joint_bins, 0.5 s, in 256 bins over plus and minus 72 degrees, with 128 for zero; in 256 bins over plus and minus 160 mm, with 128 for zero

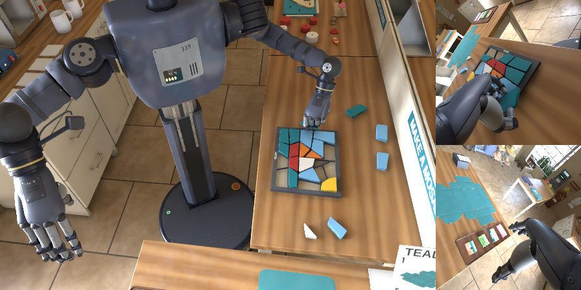R joints 59 68 -27 120 -110 97 -142, 481 -337 405, 0 0 -100, 100 0 0, 96, tips 15 -12 123, 21 106 124, 4 106 125, -13 107 122, -28 104 102. L joints -50 24 43 117 77 -78 -83, 174 427 34, -2 11 -99, -56 82 10, 19, tips 17 -23 107, 17 -69 108, 6 -45 63, -10 -42 56, -22 -42 51. Torso joints 835. Base. Camera 882 -132 978, -62 17 -76, 36 93 -9

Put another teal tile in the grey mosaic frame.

128 128 128 128 128 128 128 255 128 128 128 128 128 128 128 128 128 128 128 128 128 128 128 172 159 63 133 117 103 123 10 128 128 128 128 128 128 128 128 128 128 128 128 128 128 128 128 128 128 128
